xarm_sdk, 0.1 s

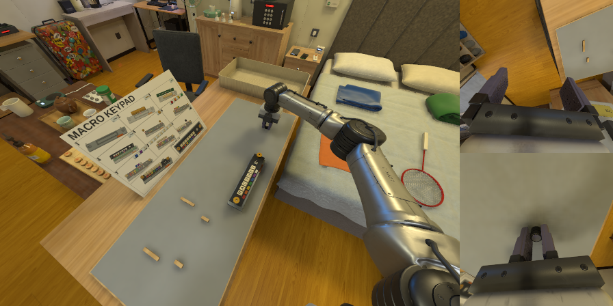R 618 -476 31, 0 0 -100, -85 -53 0, 19. L 351 407 337, 0 0 -100, 0 -100 0, 94. Base. Head -30 54. Camera 223 -36 571, 51 -29 -81, -50 -87 0
right.set_servo_cartesian([618.3, -476.4, 30.8, 179.9, -0.1, -57.8])
right.set_gripper_position(172)
left.set_servo_cartesian([351.3, 407.3, 337.5, -180.0, 0.0, 0.1])
left.set_gripper_position(850)
base.move(0.0, 0.0, 0.0)
head.move(-29.7, 54.3)

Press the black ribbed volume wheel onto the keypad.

right.set_servo_cartesian([618.2, -476.3, 30.4, 179.9, -0.1, -57.8])
right.set_gripper_position(0)
base.move(-0.1, 0.1, 0.0)
head.move(-29.5, 54.3)
